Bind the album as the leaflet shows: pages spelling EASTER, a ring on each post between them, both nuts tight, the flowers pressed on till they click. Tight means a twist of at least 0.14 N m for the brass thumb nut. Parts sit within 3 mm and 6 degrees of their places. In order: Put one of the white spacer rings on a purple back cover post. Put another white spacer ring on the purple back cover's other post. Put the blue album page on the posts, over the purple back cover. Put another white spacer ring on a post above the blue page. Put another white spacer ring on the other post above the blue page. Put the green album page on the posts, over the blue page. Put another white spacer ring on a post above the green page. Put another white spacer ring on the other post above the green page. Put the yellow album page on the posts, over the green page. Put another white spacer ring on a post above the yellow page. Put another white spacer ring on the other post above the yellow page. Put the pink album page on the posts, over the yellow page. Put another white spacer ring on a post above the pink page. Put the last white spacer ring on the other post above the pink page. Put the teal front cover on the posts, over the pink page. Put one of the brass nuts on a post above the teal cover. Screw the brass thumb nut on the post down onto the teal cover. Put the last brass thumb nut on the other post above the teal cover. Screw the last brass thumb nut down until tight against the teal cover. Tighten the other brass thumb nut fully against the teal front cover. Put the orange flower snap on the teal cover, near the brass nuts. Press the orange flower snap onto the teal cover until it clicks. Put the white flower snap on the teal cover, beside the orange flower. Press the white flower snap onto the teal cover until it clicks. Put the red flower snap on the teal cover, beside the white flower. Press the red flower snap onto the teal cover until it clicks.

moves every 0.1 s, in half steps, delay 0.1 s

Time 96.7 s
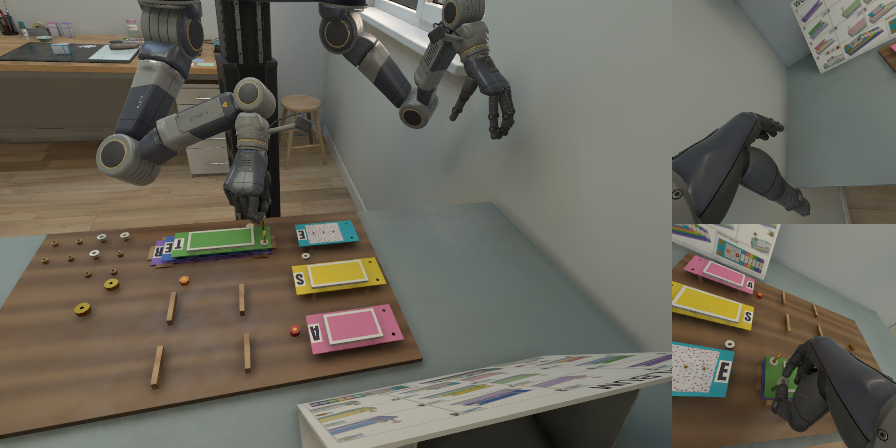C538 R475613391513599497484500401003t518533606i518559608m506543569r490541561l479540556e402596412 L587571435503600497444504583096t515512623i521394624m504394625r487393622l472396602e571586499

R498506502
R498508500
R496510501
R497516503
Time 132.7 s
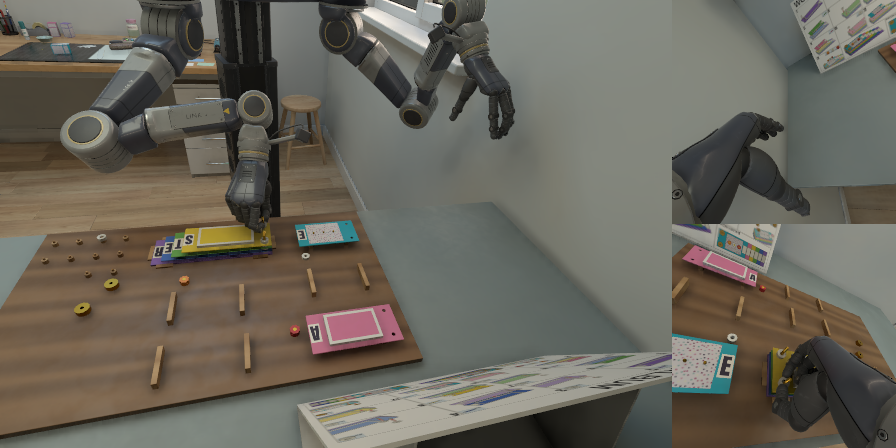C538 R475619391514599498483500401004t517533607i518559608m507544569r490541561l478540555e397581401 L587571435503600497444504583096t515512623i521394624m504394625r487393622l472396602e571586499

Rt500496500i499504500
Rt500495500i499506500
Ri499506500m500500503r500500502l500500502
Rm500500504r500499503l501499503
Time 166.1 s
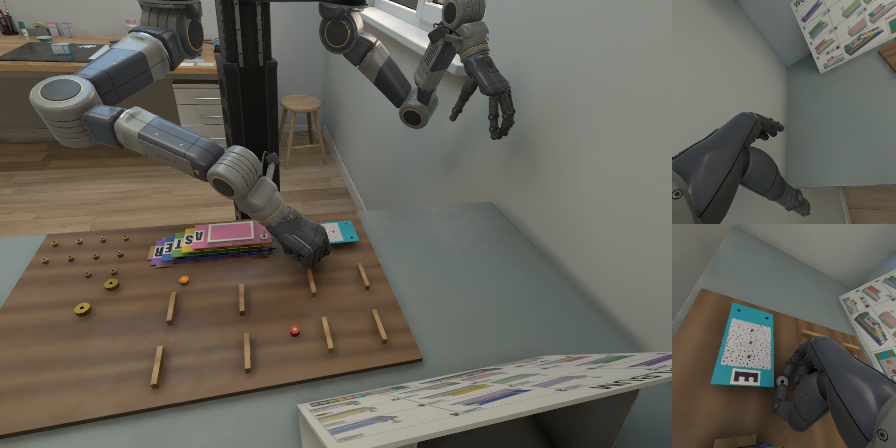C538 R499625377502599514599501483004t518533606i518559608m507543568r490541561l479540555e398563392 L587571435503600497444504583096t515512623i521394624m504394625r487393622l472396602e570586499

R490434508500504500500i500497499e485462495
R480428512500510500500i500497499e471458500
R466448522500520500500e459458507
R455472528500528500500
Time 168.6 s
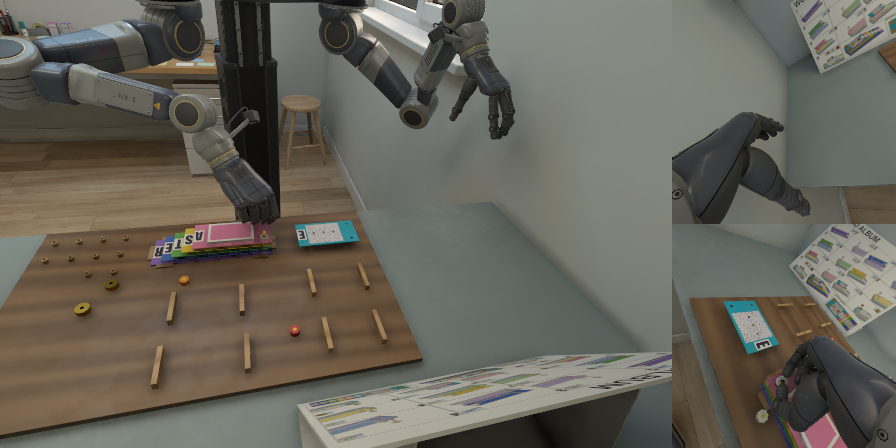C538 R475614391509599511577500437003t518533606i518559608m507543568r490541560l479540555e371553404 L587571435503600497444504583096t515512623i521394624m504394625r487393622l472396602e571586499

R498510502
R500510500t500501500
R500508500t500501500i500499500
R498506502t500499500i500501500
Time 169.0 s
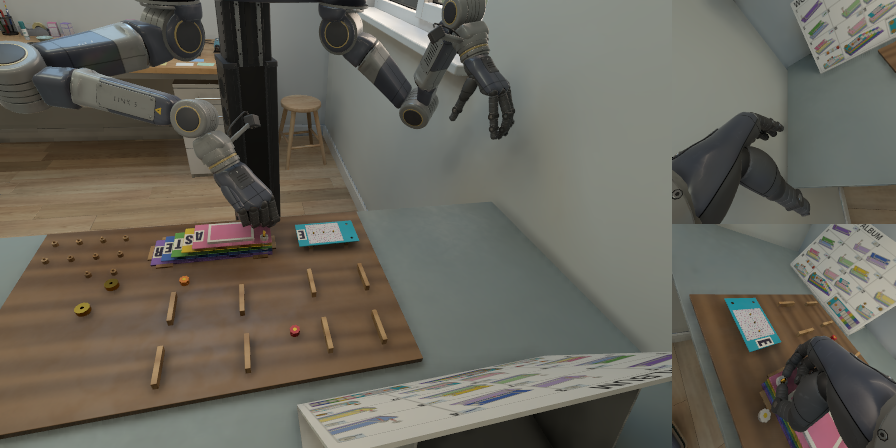C538 R475617391509599511577500437003t518533607i518559608m507543568r490541560l479540555e371555404 L587571435503600497444504583096t515512623i521394624m504394625r487393622l472396602e571586499

R498502502t500498500i500503500
Rt500496501i499504500
Rt500495500i499507500m500500501r500500501
Rt500496500m500500503r500500502l500500502
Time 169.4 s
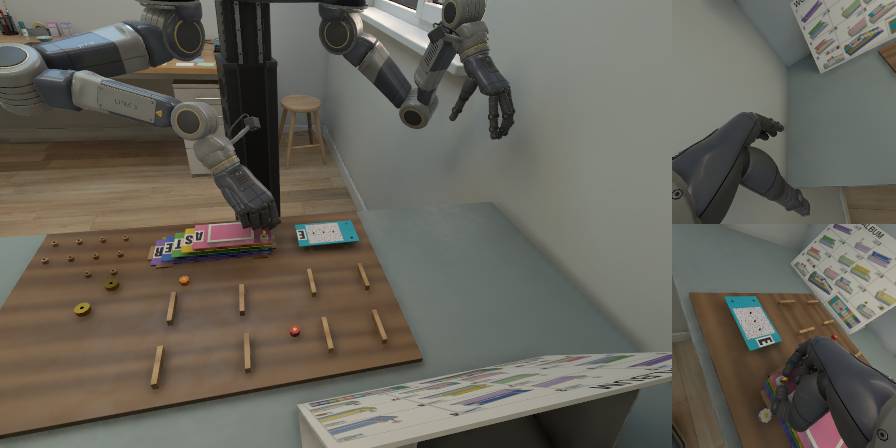C538 R475617391509599511577500437006t518531607i518561608m507543568r490541560l479540555e371555404 L587571435503600497444504583096t515512623i521394624m504394625r487393622l472396602e571586499

Rm500500504r500499503l500499503
R498496502m500500504r500499503
R498486502t499500500m500500503r500500502l501499503
R500476502498502500500r500500502e505478493
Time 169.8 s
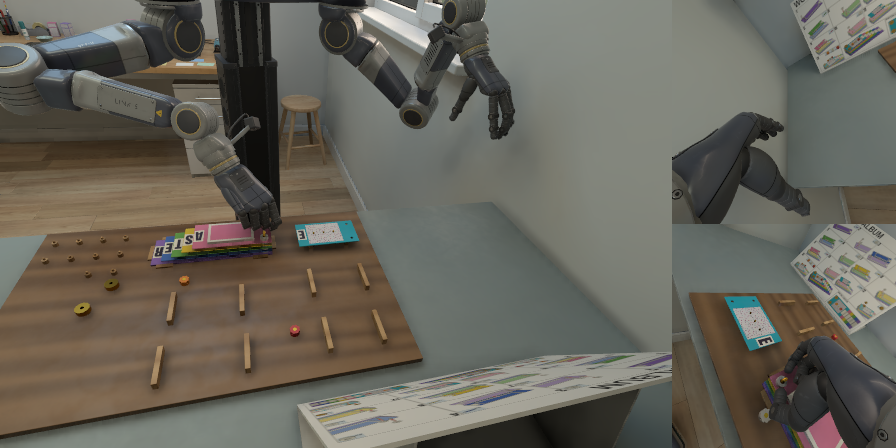C538 R475617391509599511577500437013t518527607i517567608m507543572r490540563l478539558e371555404 L587571435503600497444504583096t515512623i521394624m504394625r487393622l472396602e571586499

R511470502498508502500r500500502e515484485
R523468503497516503500e531496475
R540478506497524503500
R555488507495530505500
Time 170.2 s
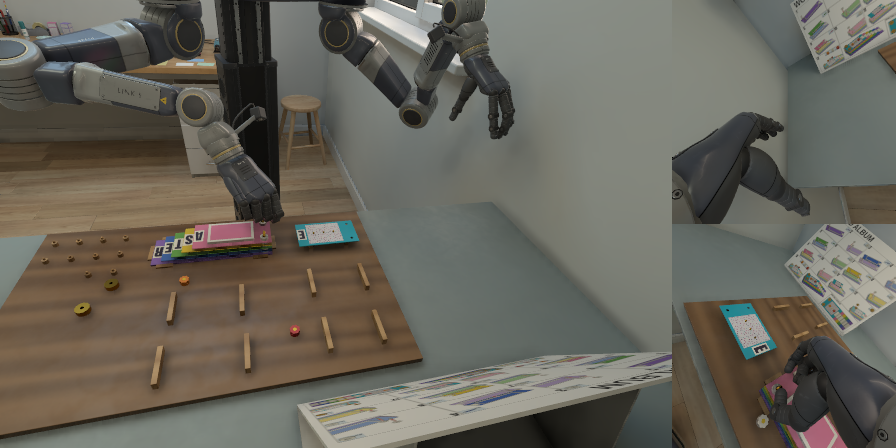C538 R477611391509599509573500432013t517527607i517567608m507543574r490540566l479539560e374553401 L587571435503600497444504583096t515512623i521394624m504394625r487393622l472396602e570586499

R563494507495532505500
R565498507495532505500
R563500507495532505500e616508467
R563498507495532505500e618502477
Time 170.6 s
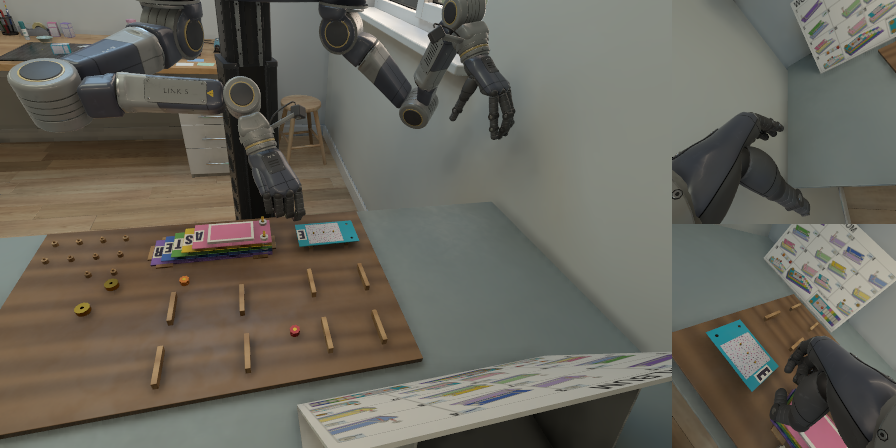C538 R492610392506600504553500415013t517527607i517567608m507543574r490540566l479539560e402557390 L587571435503600497444504583096t515512623i521394624m504394625r487393622l472396602e571586499

R563498507497532507500e614502486
R561502508497530507500e612500497
R551504508497526505500
R538506504497520503500
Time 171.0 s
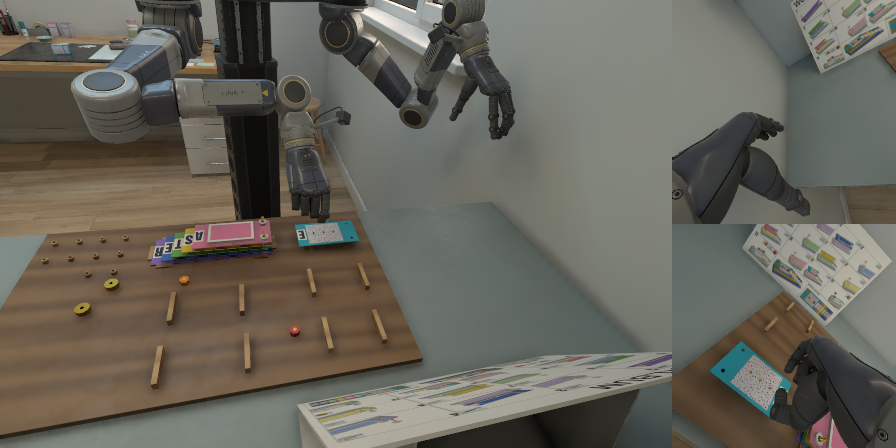C538 R504610393502600501534500406013t517527607i517567608m507543574r490540566l479539560e420557388 L587571435503600497444504583096t515512623i521394624m504394625r487393622l472396602e571586499

R519510502498512502500
R504512501500508502500
hold
R496502501
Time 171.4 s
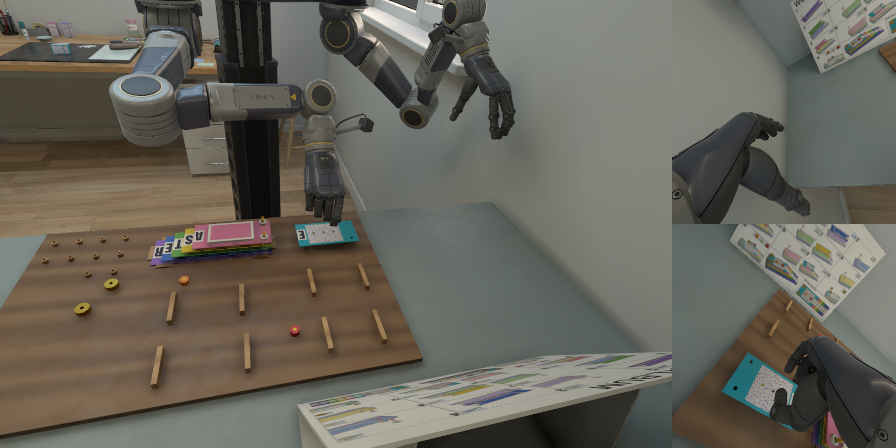C538 R510612393500600500523500403013t517527607i517567608m507543574r490540566l479539560e430559390 L587571435503600497444504583096t515512623i521394624m504394625r487393622l472396602e571586499

hold
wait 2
Rt501497504i500504506m499500505
Rt501487513i500516514m499502521
Rt502476517i504530516m498523542
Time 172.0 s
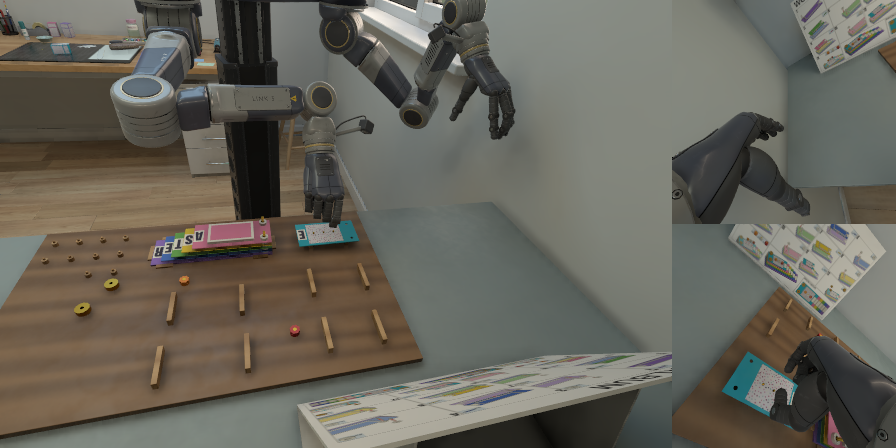C538 R509613393500600500523500403014t517527607i517568610m506543575r490540566l479539560e430559390 L587571435503600497444504583096t515512623i521394624m504394625r487393622l472396602e571586499

Rt500469512i506532509m500555544
Rt498474504i505519502m501554528
Ri503507499m502539509
Rt497493498i502503499m501518500
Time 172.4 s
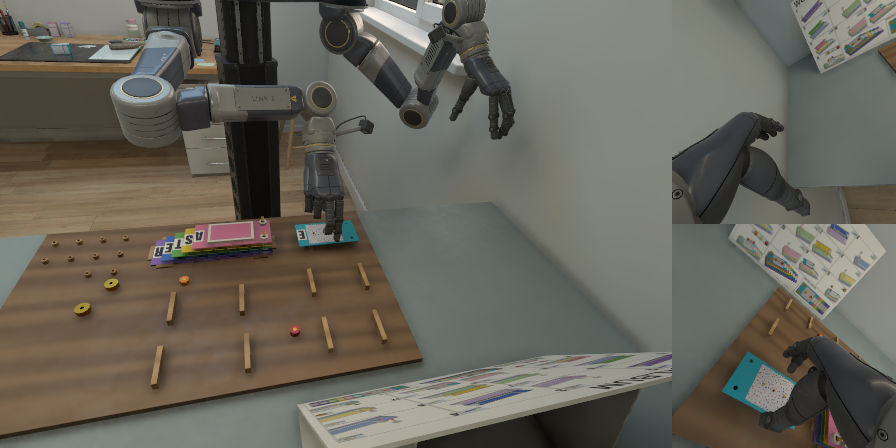C538 R509613393500600500523500403086t518495624i522603625m505589625r490540566l479539560e430559390 L587571435503600497444504583096t515512623i521394624m504394625r487393622l472396602e571586499

Rt498497499
hold
hold
hold
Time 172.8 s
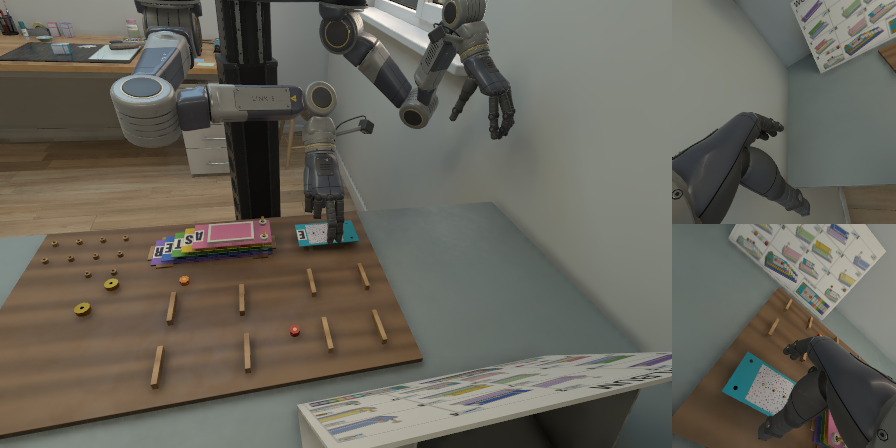C538 R509613393500600500523500403096t515487623i524606624m506607625r490540566l479539560e430559390 L587571435503600497444504583096t515512623i521394624m504394625r487393622l472396602e571586499

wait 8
R497508503t500510501i500491501m500494500
R497518505
R497524503500498498500t501508501i500492501m500494500
R498522500m500494500
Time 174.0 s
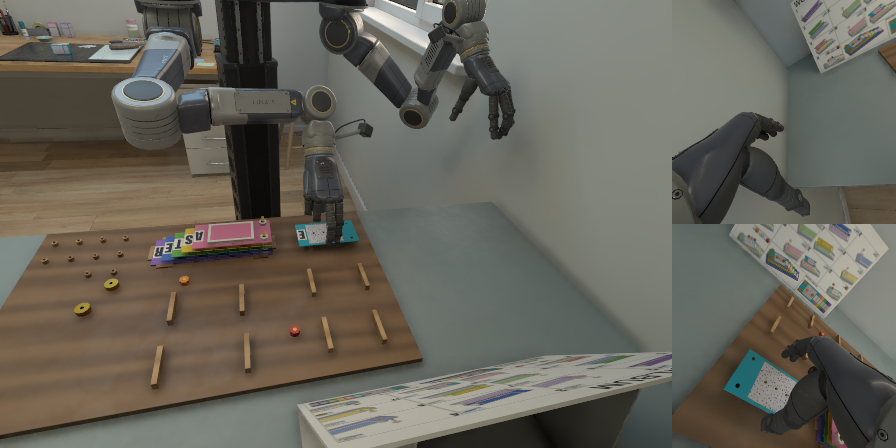C538 R509615394500600500523500403088t515496624i524597625m506601625r490540566l479539560e430560390 L587571435503600497444504583096t515512623i521394624m504394625r487393622l472396602e571586499

R498522500
R498520500
R498514502
R498506502
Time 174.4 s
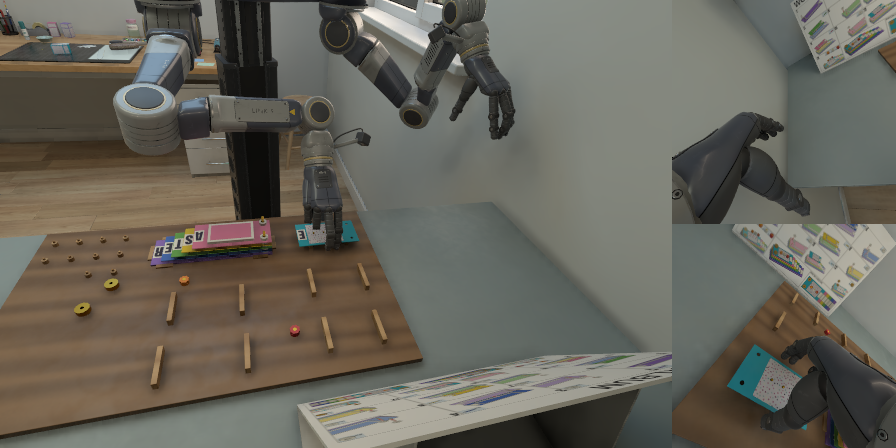C538 R509620394500600500524500403084t516497624i524596626m506596625r490540566l479539560e430563391 L587571435503600497444504583096t515512623i521394624m504394625r487393622l472396602e571586499

R498502500
Re504492499
hold
Rt499505500i500497500m500495500
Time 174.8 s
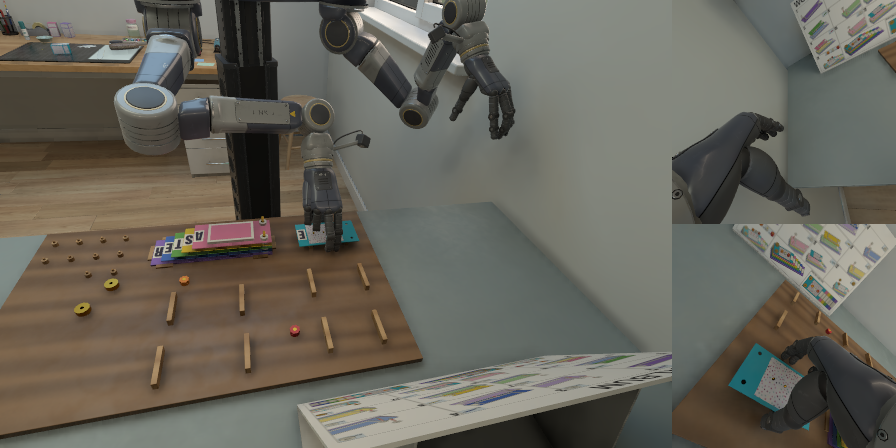C538 R509621394500600500524500403084t516497624i524596626m506596625r490540566l479539560e430563391 L587571435503600497444504583096t515512623i521394624m504394625r487393622l472396602e571585499

Rt499506500i500496500
Rt500506500i500496500m500495500
Rt500506500i500496500m500495500
Rt500506500i500496500m500495500
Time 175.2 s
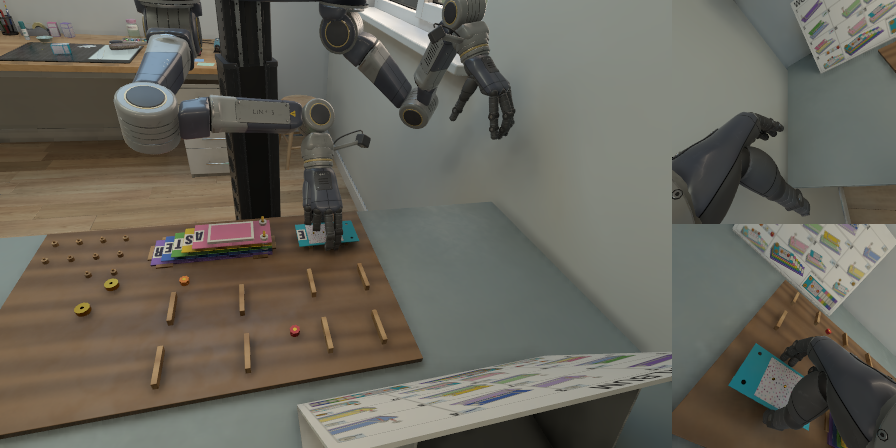C538 R509621394500600500524500403072t515504624i524591626m506590625r490540566l479539560e430563390 L587571435503600497444504583096t515512623i521394624m504394625r487393622l472396602e570585499

Rt500506500i500496500m500495500
Rt500501500i500501500m500499500
Rt500505500i500499500m500498500r500500499l500500499
Rr500500497l500500498
Rl500500497
Ri500498500m500497500r500500497
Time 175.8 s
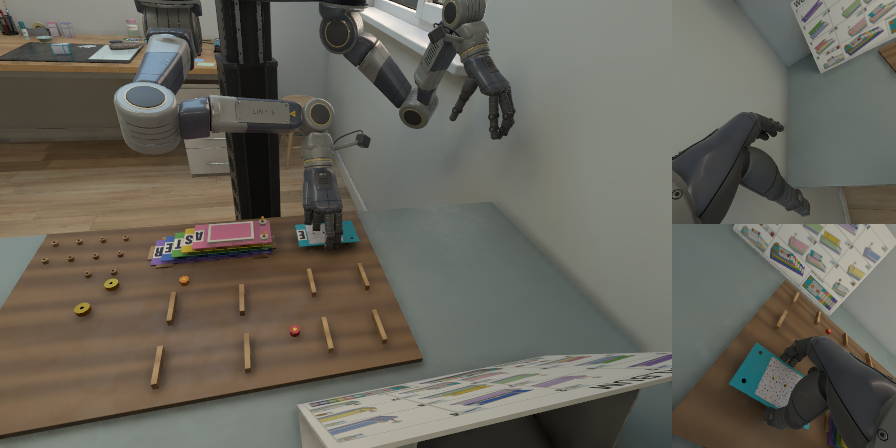C538 R509621394500600500524500403069t515505624i524590625m506589625r490540564l479539558e430563390 L587571435503600497444504583096t515512623i521394624m504394625r487393622l472396602e570585499

hold
Rr500501498l500501498
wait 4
R498492500
R498484500
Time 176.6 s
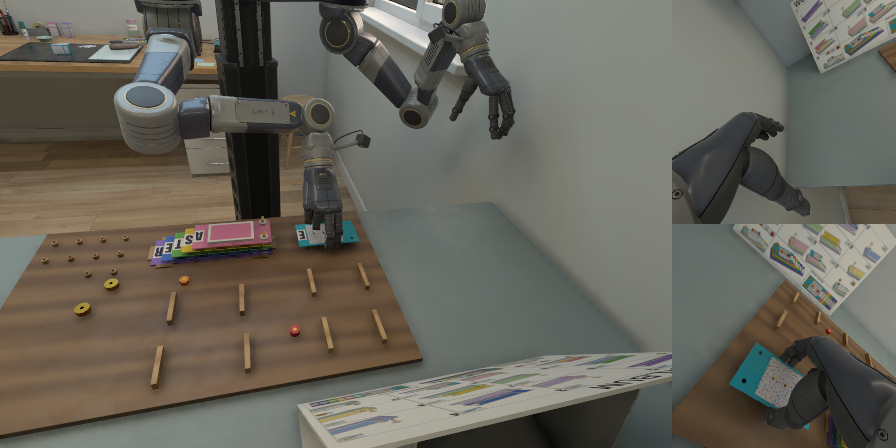C538 R509621394500600500524500403069t515505624i524590625m506589625r490541561l478540555e430563390 L587571435503600497444504583096t515512623i521394624m504394625r487393622l472396602e570585499

R498472500
R494460501
R481450498
R461448492
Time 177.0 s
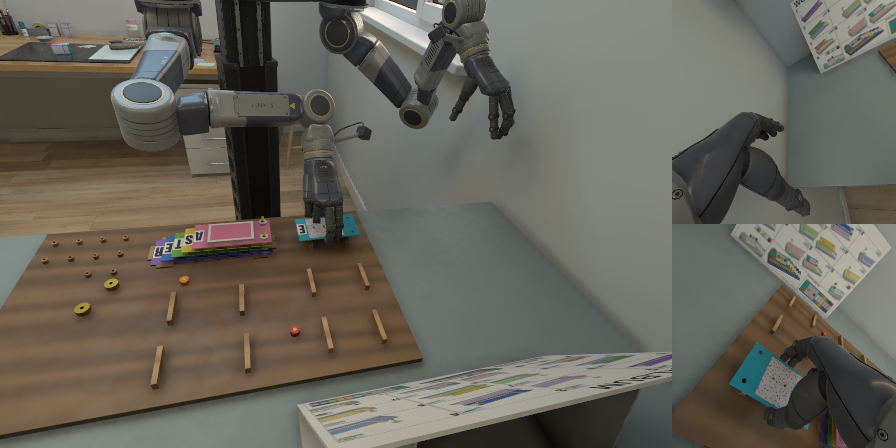C538 R509615394501600500524500403069t515505624i524590625m506589625r490541561l478540555e429561390 L587571435503600497444504583096t515512623i521394624m504394625r487393622l472396602e570585499

R435462485e441478490
R416480481500502500500e419482493
R408492479e404492500
R406496479e398496509
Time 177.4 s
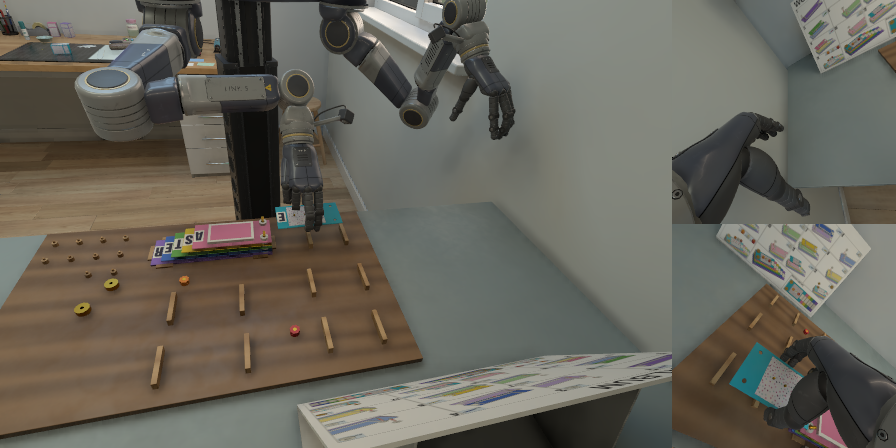C538 R496607391501600500523499403069t515505624i524590625m506589625r490541561l478540555e417556388 L587571435503600497444504583096t515512623i521394624m504394625r487393622l472396602e571586499

R406498479500500502500e393496517
R408500479e397494526
R412500480e403492533
R421498482e412490537
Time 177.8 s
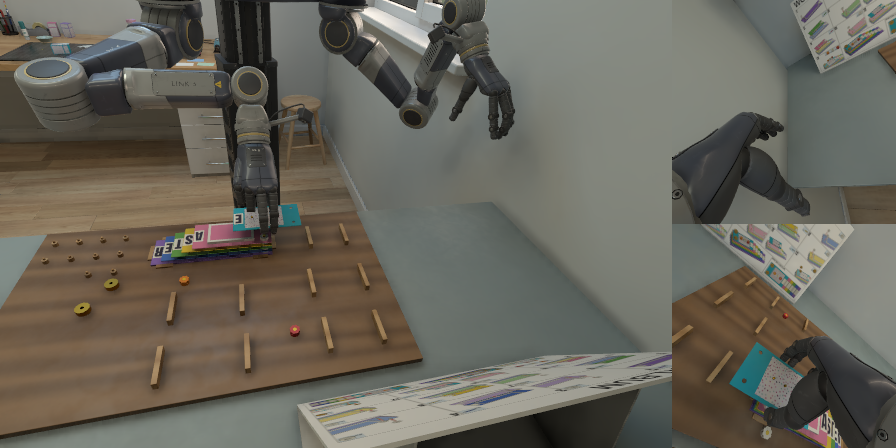C538 R476607386500600500523500403069t515505624i524590625m506589625r490541561l478540555e393555392 L587571435503600497444504583096t515512623i521394624m504394625r487393622l472396602e571586499

R434498485e424490537
R447500489
R464500493
R479498496
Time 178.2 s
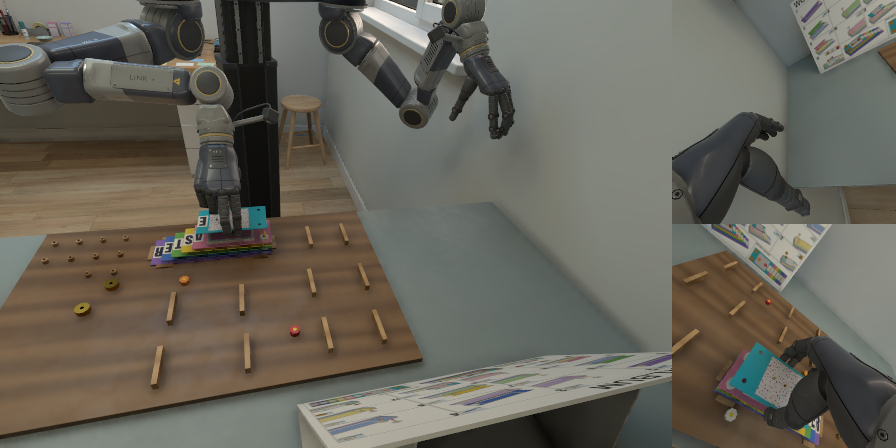C538 R461607382500600500523500403069t515505624i524590625m506589625r490541561l478540555e376553400 L587571435503600497444504583096t515512623i521394624m504394625r487393622l472396602e571586499

R489498498
hold
R498500502
hold
hold
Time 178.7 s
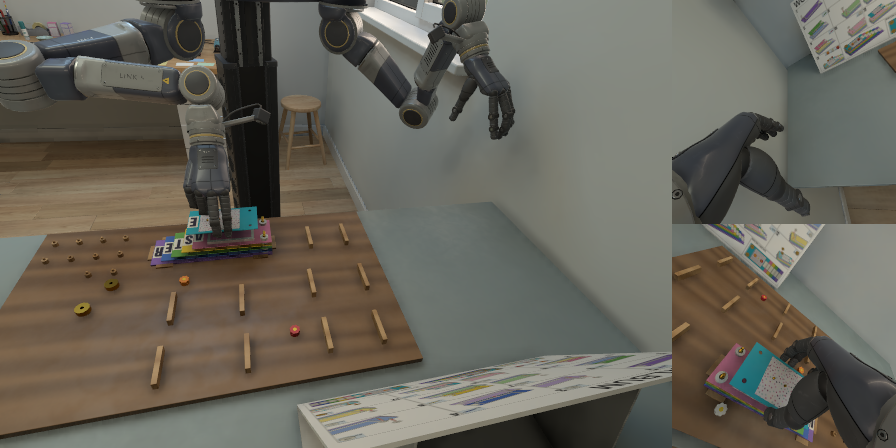C538 R458607382500600500523500403069t515505624i524590625m506589625r490541561l478540555e373553402 L587571435503600497444504583096t515512623i521394624m504394625r487393622l472396602e571586499

hold
R515502505498500502500
R530506508497498505500
R530508506
R522510506
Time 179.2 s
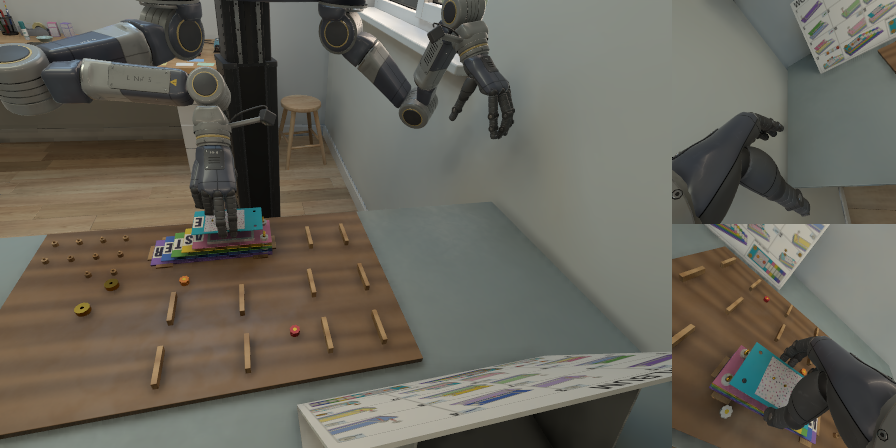C538 R461608382498600499523499403069t515505624i524590625m506589625r490541561l478540555e377554399 L587571435503600497444504583096t515512623i521394624m504394625r487393622l472396602e571586499

R509510506
R501508504
R498506502
R498506500e502498500
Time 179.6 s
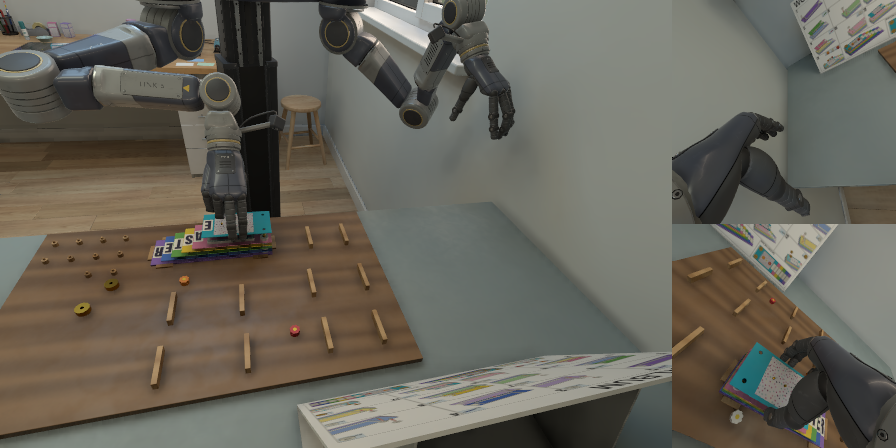C538 R464610383498600499524499403069t515505624i524590625m506589625r490541561l478540555e381556398 L587571435503600497444504583096t515512623i521394624m504394625r487393622l472396602e571586499

Re500492498
R500500498
R500500500
R500500502
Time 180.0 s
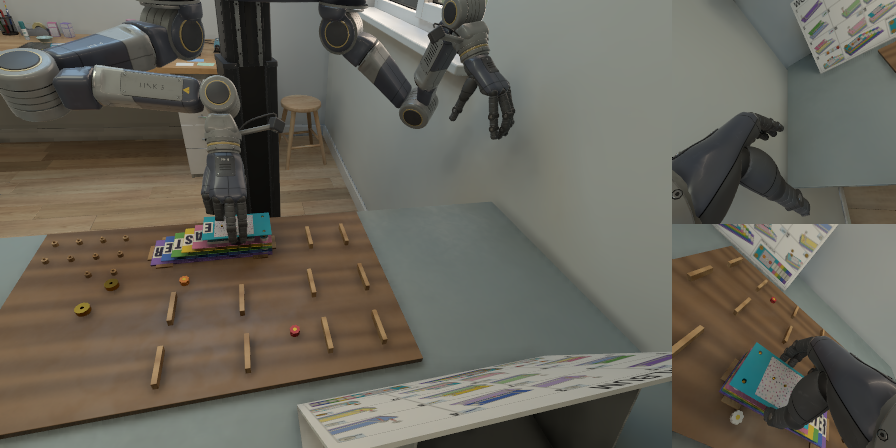C538 R464611383498600499524499403069t515505624i524589625m506589625r490541561l478540555e381555397 L587571435503600497444504583096t515512623i521394624m504394625r487393622l472396602e571586499

R499500504
R497500505
R497500505
R498500502
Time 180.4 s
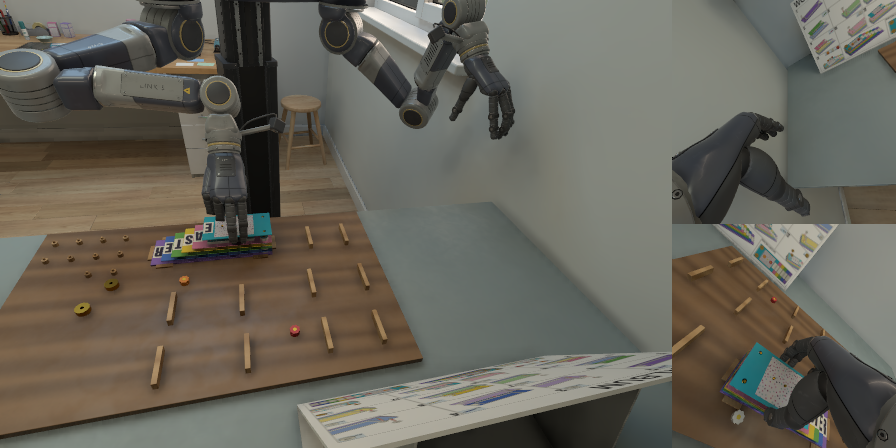C538 R464611383498600499524499403069t515505624i524589625m506589625r490541561l478540555e381555397 L587571435503600497444504583096t515512623i521394624m504394625r487393622l472396602e571586499

R498502500
R500502500
hold
R500500500
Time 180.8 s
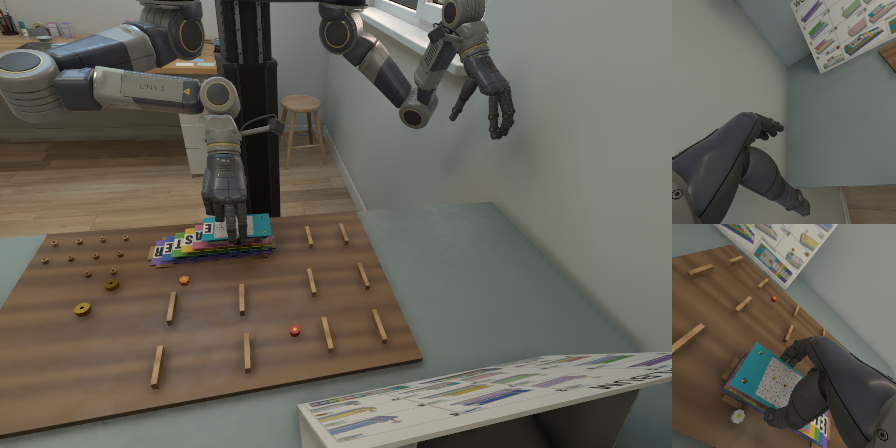C538 R464611383498600499524499403069t515505624i524589625m506589625r490541561l478540555e381555398 L587571435503600497444504583096t515512623i521394624m504394625r487393622l472396602e571586499

hold
hold
R498502502
R499506504t501506500
R498506502498500502500
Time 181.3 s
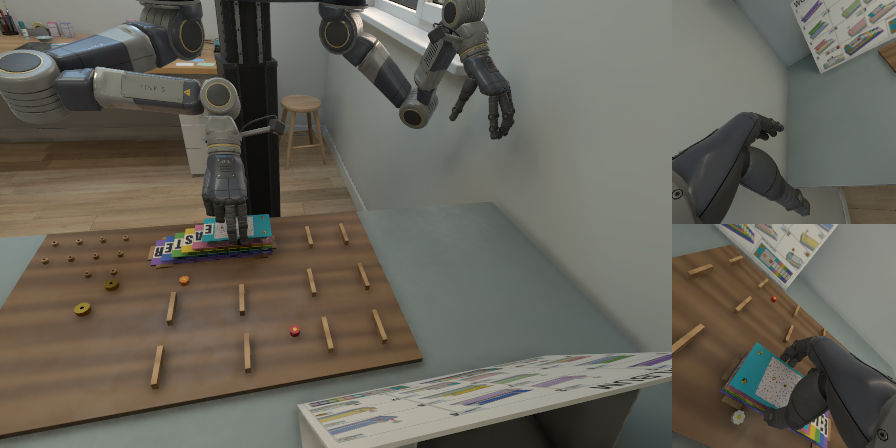C538 R464612383498600499524499403069t515505624i524589625m506589625r490541561l478540555e381556398 L587571435503600497444504583096t515512623i521394624m504394625r487393622l472396602e571586499

R498504502499500504500
R498502500499500504500
hold
R500500500498500502500
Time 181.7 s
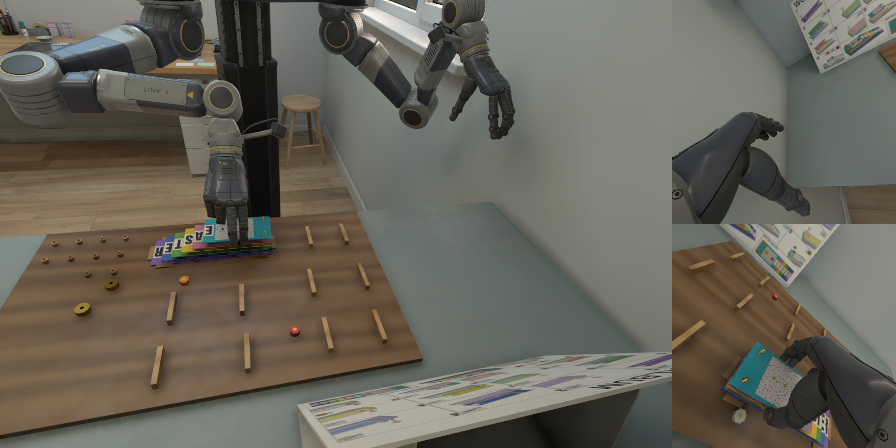C538 R464613383495600498524499403069t515506624i524590625m506589625r490541561l478540555e382556397 L587571435503600497444504583096t515512623i521394624m504394625r487393622l472396602e571586499

R502500502
R501500504500500502500
R499498504501500504500
hold
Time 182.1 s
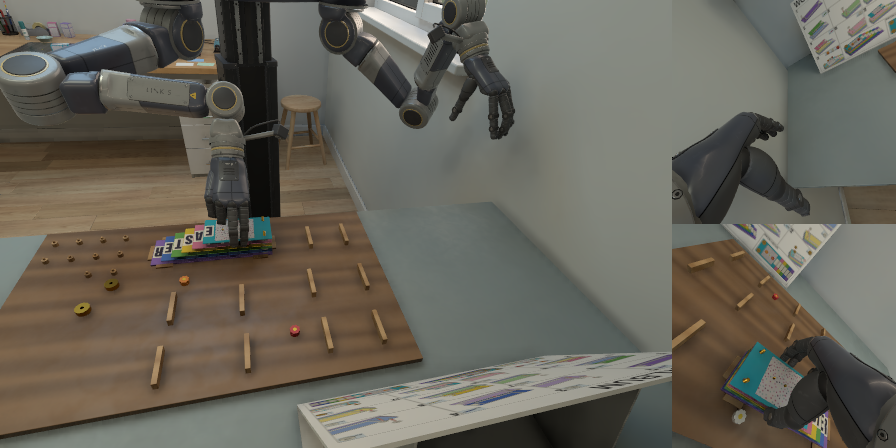C538 R464613383494600498524499403069t515506624i524590625m506589625r490541561l478540555e383556396 L587571435503600497444504583096t515512623i521394624m504394625r487393622l472396602e571586499

R498498502498500502500
R498500500498500502500
hold
R500502500500500498500
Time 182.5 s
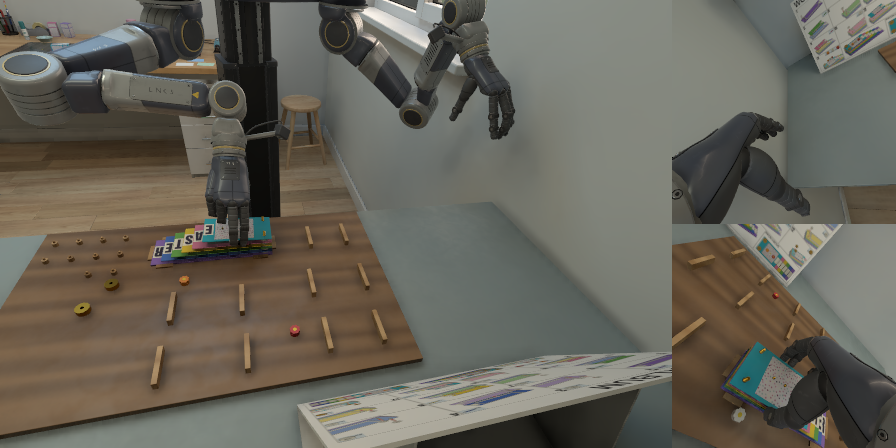C538 R464613383492600497524499403069t515506624i524590625m506589625r490541561l478540555e385556396 L587571435503600497444504583096t515512623i521394624m504394625r487393622l472396602e571586499

R498502502501500494500t500504500
R498502502501500494500t500501500i500499500m500499500
Rt500499500i500501500m500501500
Rt500498500i500503500m500502500
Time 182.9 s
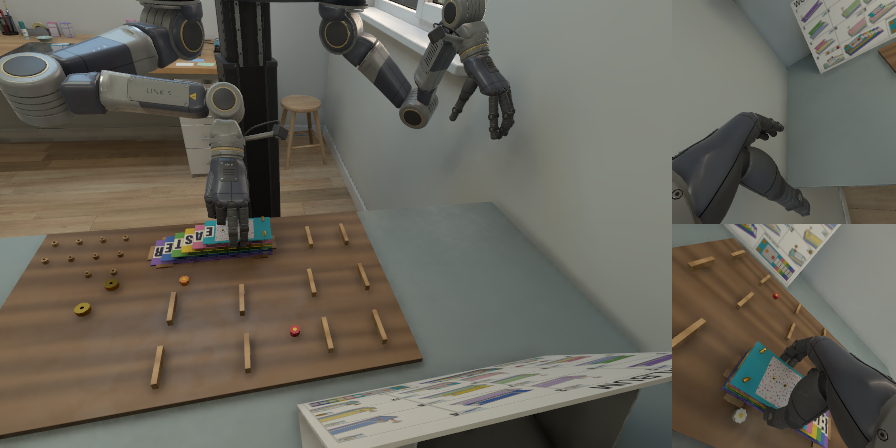C538 R464614383494600498524499403069t515505624i524590625m506589625r490541561l478540555e383556397 L587571435503600497444504583096t515512623i521394624m504394625r487393622l472396602e571586499

Rt500497500i500504500m500504500
R498498500t500496500i500505500m500505500
Rt500494500i500503500r500500502l500500502
Rl501499502
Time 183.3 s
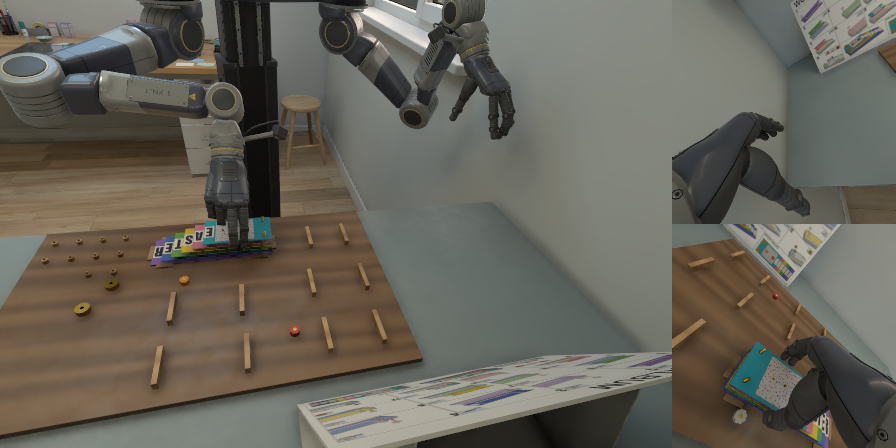C538 R464614383495600498524499403078t515501624i524595625m506594625r490541561l478540555e383557397 L587571435503600497444504583096t515512623i521394624m504394625r487393622l472396602e571586499

Rl501499503
Rr500500502
Rt500501500r500500502l500500502
Rr500500502
Rl500500501
Rr500499501
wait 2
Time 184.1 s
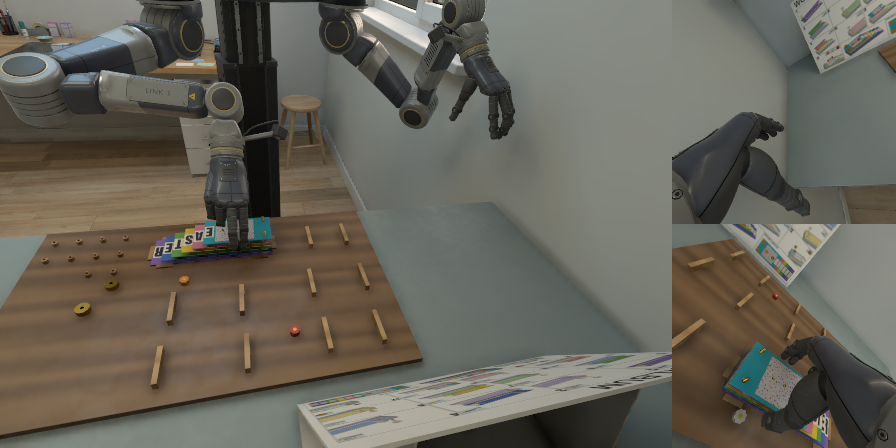C538 R464614383495600498524499403082t515499624i524595625m506595625r490540566l479539559e383556397 L587571435503600497444504583096t515512623i521394624m504394625r487393622l472396602e571586499

R498492502
R498484502
R498476502
R500470502
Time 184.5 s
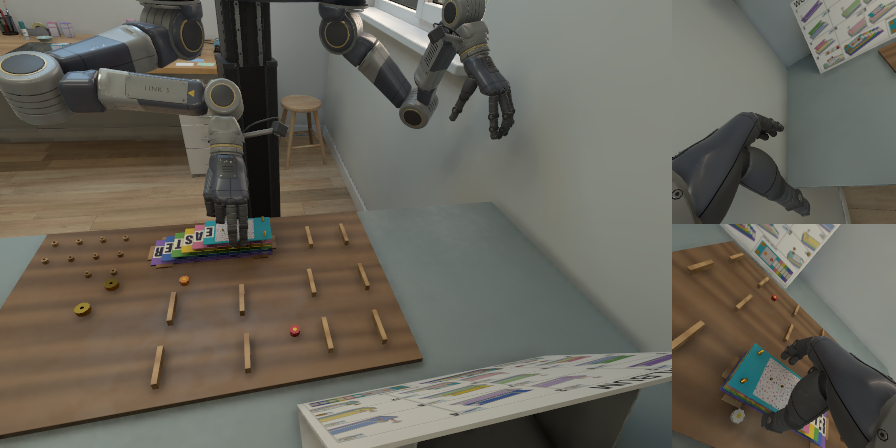C538 R464612383495600497524499403082t515499624i524595625m506595625r490540566l479539559e383556397 L587571435503600497444504583096t515512623i521394624m504394625r487393622l472396602e571586499

R500472502
R498480502e497484497
R498490500
hold
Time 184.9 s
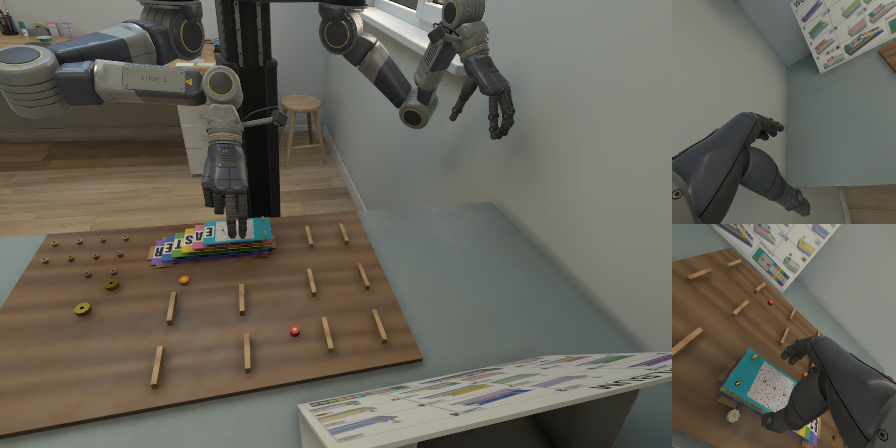C538 R464607383495600497524499403082t515499624i524595625m506595625r490540566l479539559e383553396 L587571435503600497444504583096t515512623i521394624m504394625r487393622l472396602e571586499

hold
R498498502
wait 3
R489496494502496500500t500511500i500492500m500492500
R477492487502492500500t500514500i500488500m500488500
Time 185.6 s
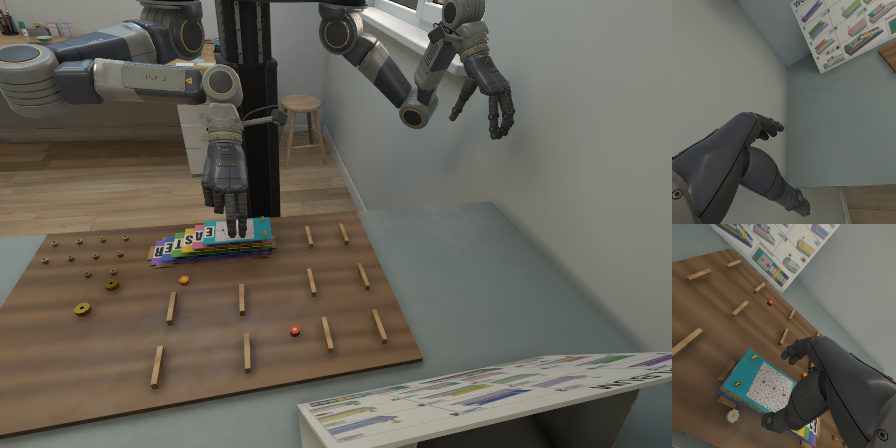C538 R464606383495600498524499403082t515499624i524595625m506595625r490540566l479539559e383552396 L587571435503600497444504583096t515512623i521394624m504394625r487393622l472396602e571586499

R460490476500486498500t500514500i500488500m500488500
R443494465500478498500t500512500i500488500m500488500e418484558
R427498454502472498500t500511500i500488500m500488500e404474578
R415498448502470498500t500509500i500488500m500488500e408474589
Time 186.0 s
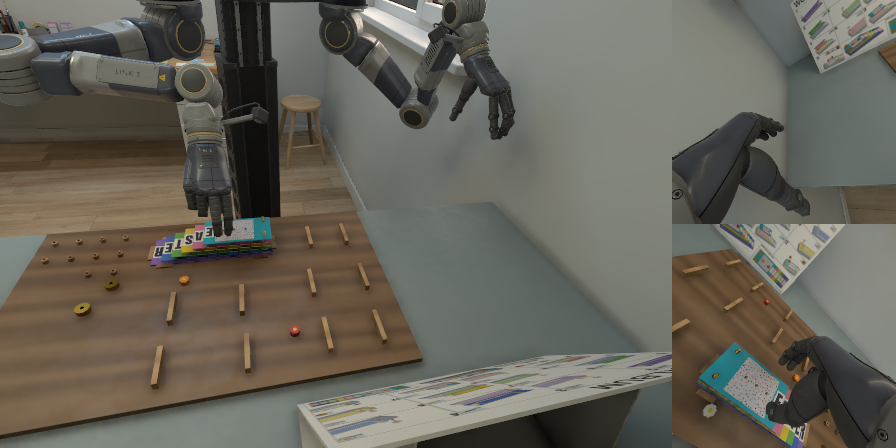C538 R456605378495600498534500406052t515514624i524581625m506582625r490540566l479539559e370550404 L587571435503600497444504583096t515512623i521394624m504394625r487393622l472396602e571585499

R411498445502468498500t500499500i500499500m500499500e427474587
R410498443502468498500t500502500i499498500m500498500r500501498l500500498e444470575
R412500443501468496500t500502500i500497500m500497500r499500500l500500501
R414498443501468496500r500500501l500500501
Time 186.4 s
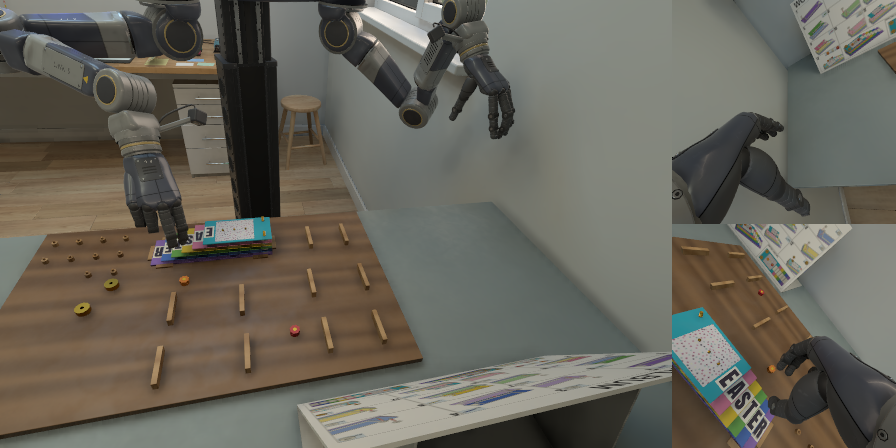C538 R437605366497600499555501417039t515520624i524573626m506574625r490540565l479539559e353543423 L587571435503600497444504583096t515512623i521394624m504394625r487393622l472396602e571586499

R415504445502466498500t500501500i500499500m500499500
R420518450502468498500t500504499i500498499m500498499r500500499l500500499
R443536465500478498500t500502500i500499500m500499500r499500500l501500500
R468546482500488500500t500502500i500498500m500498500r500500499l500500499e505532497
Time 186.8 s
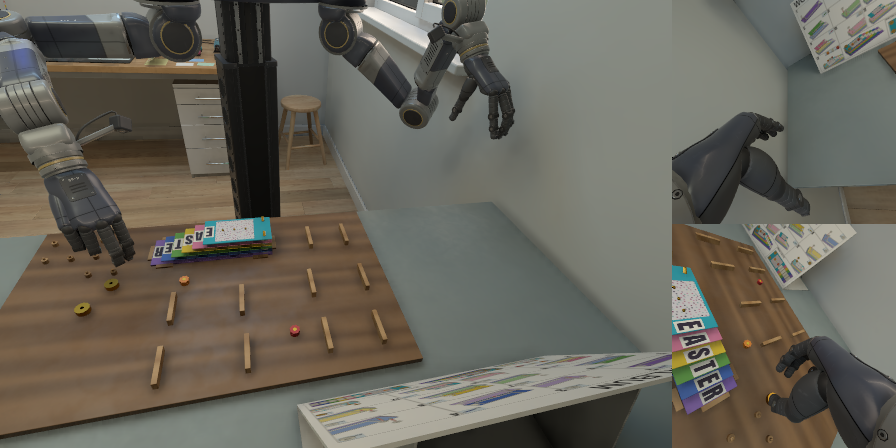C538 R419607353500600500573500432032t515523624i524569625m506570625r490540566l478539560e350548430 L587571435503600497444504583096t515512623i521394624m504394625r487393622l472396602e571586499

R487538495t500501500i500498500m500498500r500501498l500501498e505516495
R498524500t500500501i500501500m500501500r500500501l500500501e503512497
R501512504i500501500m500501500r500500501l501500501e502508500
Re502502498
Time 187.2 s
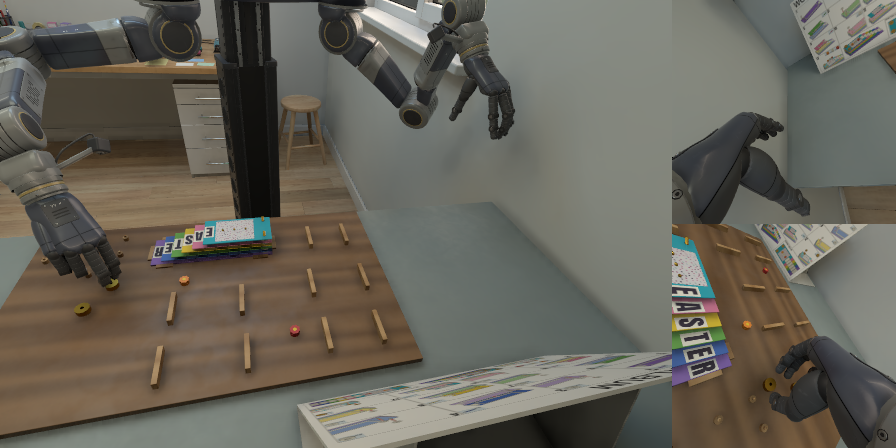C538 R415615351500600500577500436028t515525624i524568625m506568625r490540565l478539559e351554430 L587571435503600497444504583096t515512623i521394624m504394625r487393622l472396602e571585499

R500498502
hold
hold
hold
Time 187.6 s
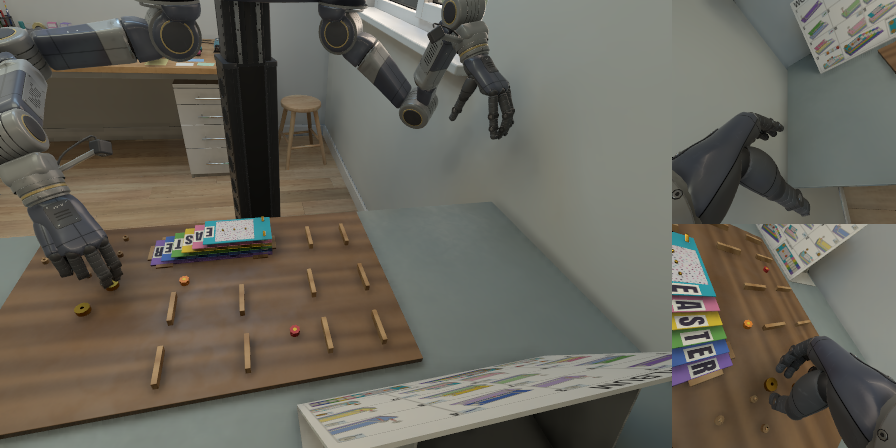C538 R415615351500600500577500436029t515525625i524568625m506569625r490540566l479539560e351554430 L587571435503600497444504583096t515512623i521394624m504394625r487393622l472396602e571586499

hold
R500514502
R503528503
R503528503
R502520502
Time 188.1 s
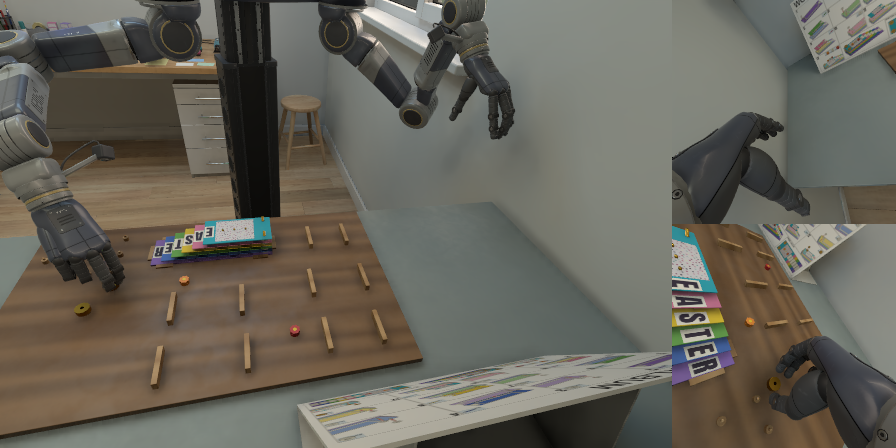C538 R415619351500600500577500436029t515525625i524568625m506569625r490540566l479539560e351556430 L587571435503600497444504583096t515512623i521394624m504394625r487393622l472396602e571586499

R500512502
R500506502
hold
R500500502
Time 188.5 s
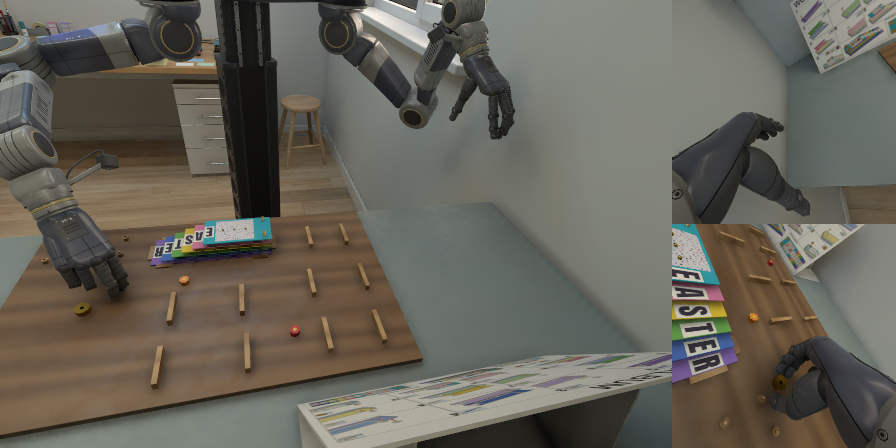C538 R415622351500600500577500436029t515525625i524568625m506569625r490540566l479539560e351558430 L587571435503600497444504583096t515512623i521394624m504394625r487393622l472396602e571586499

Rt500506499i500496500m500496500
Rt500507499i500495500m500495500
Ri500495500m500495500
Rt500504500i500495500m500495500
